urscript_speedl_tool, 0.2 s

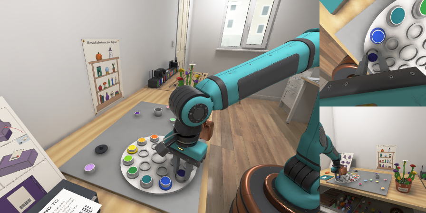R 75 370 328, 0 100 0, -79 0 62, 28. Camera 417, 1 42 91, 100 -2 0

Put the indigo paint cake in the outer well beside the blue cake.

speedl(in_tool([-0.001, 0.000, 0.067, 0.00, 0.00, 0.00]), a=5)
rq_move(255)
